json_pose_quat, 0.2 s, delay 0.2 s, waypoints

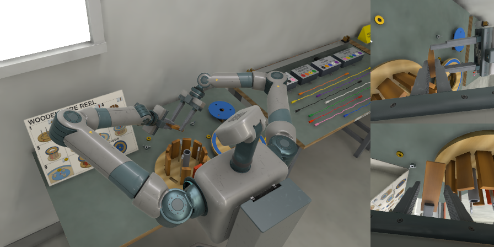R 566 -93 1005, -18 68 -71, -97 -25 0, 58. L 556 -50 1033, 18 -70 -70, 18 -67 72, 14. Base. Camera -363 559 2115, 57 -43 -69, -54 -84 8
{"right": {"position": [0.566, -0.093, 1.005], "rotation": [0.233, -0.730, 0.566, 0.304], "gripper": 0.058}, "left": {"position": [0.556, -0.050, 1.033], "rotation": [0.386, 0.913, 0.119, 0.046], "gripper": 0.014}, "base": [0.000, 0.000, 0.000]}

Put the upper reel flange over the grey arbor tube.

{"right": {"position": [0.544, -0.172, 1.010], "rotation": [0.177, -0.792, 0.543, 0.218]}, "left": {"position": [0.525, -0.003, 1.097], "rotation": [0.337, 0.932, 0.127, 0.039], "gripper": 0.000}, "base": [-0.001, -0.001, 0.000]}
